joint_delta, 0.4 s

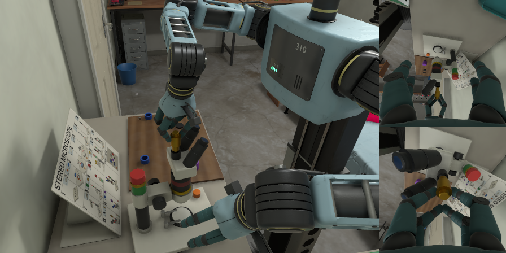R joints 102 8 -97 88 -85 97 -111, 448 -4 365, 8 -23 -97, 98 18 4, 19, tips 18 -16 130, 19 20 131, -19 4 128, -19 -5 128. L joints 113 80 -118 107 -58 68 26, 444 275 347, 6 -54 -84, 99 12 0, 112, tips 19 66 131, 19 -66 131, -19 -66 131, -19 66 131. Torso joints 856. Base. Camera 623 567 811, -29 -75 -59, -93 36 1

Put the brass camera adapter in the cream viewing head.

R489499493500491487502485t500530484i500452462m500466470r500534471 B500500500
